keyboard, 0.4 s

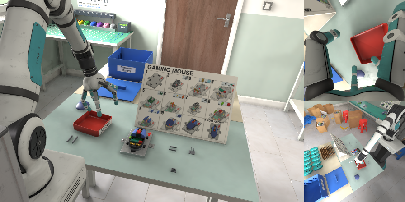R -190 554 916, 26 96 1, -95 26 19, 108, tips 0 -67 147, 111 -36 131, 35 49 147, -35 48 147, -113 -37 129. Base. Camera 659, 3 50 87, 100 -7 0

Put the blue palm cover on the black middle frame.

> a70 w71 k1 q4 j8 x28 thumb 0 10 0 middle -6 -8 0 ring 6 -8 0
